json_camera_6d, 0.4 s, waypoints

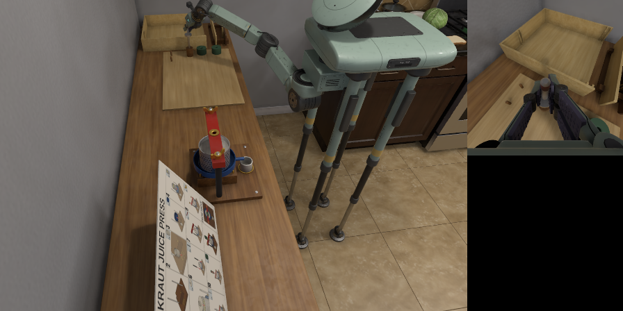R -260 -716 1728, -47 6 88, 78 -44 44, 11. Base. Camera 907, 1 -70 -71
{"arm": {"position": [-0.260, -0.716, 1.728], "rotation": [-0.414, -0.895, -0.164, 0.780, -0.442, 0.444], "gripper": 0.011}, "base": [0.000, 0.000, 0.000]}

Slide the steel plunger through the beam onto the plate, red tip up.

{"arm": {"position": [-0.258, -0.732, 1.691], "rotation": [-0.419, -0.892, -0.172, 0.768, -0.449, 0.457], "gripper": 0.000}, "base": [0.000, 0.000, 0.000]}
